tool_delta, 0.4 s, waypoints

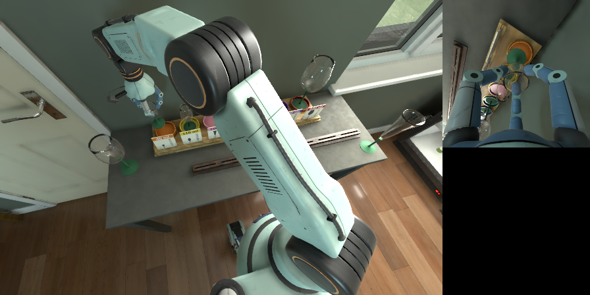R -259 516 433, 0 100 -1, -23 1 97, 31, tips 0 -23 146, 21 11 146, -20 12 146. Base. Head -14 62. Camera 717, 0 88 47, 100 0 0

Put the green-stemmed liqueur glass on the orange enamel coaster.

R493520555499500500485t500513494i485491492m515491493 B500500500 E501500
